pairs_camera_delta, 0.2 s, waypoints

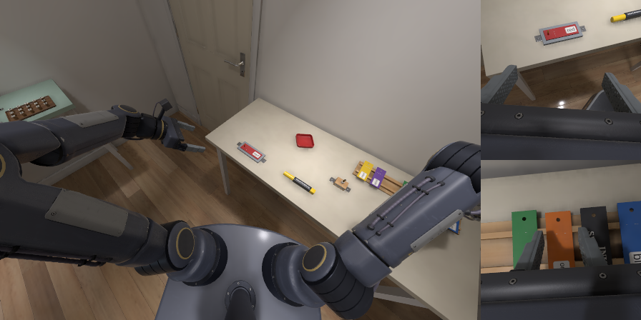R 779 149 656, 40 10 91, 74 55 -38, 43. L -167 -82 601, 66 10 74, 46 73 -51, 110. Base. Camera 683, 0 -56 -83

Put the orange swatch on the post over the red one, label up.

R: position x=-3 y=-2 z=+2 rotation rx=+0.0 ry=-0.1 rz=+0.0 | L: position x=+0 y=+0 z=+0 rotation rx=+0.1 ry=+0.0 rz=+0.0 | base forward=+0 left=+0 turn_left=+0.0
